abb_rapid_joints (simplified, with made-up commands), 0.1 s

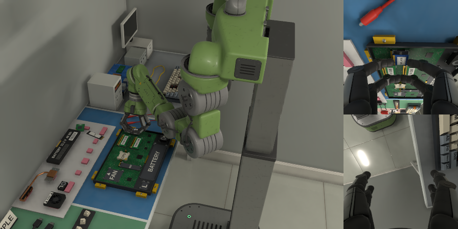R joints 82 -15 78 49 122 145 56, 139 -613 81, 0 0 -100, 96 -27 0, 126, tips 18 -74 147, 18 74 147, -18 74 147, -18 -74 147. L joints -46 -6 67 40 49 -153 105, 395 -51 33, 0 33 -94, -100 2 0, 23, tips 18 19 131, 18 -20 131, -18 -6 129, -18 6 130. Torso joints 678. Base. Camera -48 1121 1109, 18 -77 -62, -97 -25 2
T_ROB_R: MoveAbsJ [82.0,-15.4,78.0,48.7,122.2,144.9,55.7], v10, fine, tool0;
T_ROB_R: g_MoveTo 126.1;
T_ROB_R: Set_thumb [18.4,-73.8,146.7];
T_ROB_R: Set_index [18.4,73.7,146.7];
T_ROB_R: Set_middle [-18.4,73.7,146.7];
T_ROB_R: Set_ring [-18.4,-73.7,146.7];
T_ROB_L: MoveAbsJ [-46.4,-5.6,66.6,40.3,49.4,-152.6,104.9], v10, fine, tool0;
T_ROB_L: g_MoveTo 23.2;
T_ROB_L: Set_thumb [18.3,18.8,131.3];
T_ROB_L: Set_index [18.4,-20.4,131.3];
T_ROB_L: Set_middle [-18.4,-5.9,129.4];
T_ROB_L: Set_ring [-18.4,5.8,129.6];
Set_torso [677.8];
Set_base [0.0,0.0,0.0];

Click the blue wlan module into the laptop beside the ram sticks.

T_ROB_R: Set_ring [-18.4,-73.6,146.7];
T_ROB_L: MoveAbsJ [-46.3,-5.6,66.6,40.2,49.4,-152.1,105.4], v20, fine, tool0;
T_ROB_L: g_MoveTo 8.6;
T_ROB_L: Set_thumb [18.3,13.3,128.8];
T_ROB_L: Set_index [18.4,-12.4,127.8];
T_ROB_L: Set_middle [-18.4,-1.4,127.4];
T_ROB_L: Set_ring [-18.4,1.3,127.6];
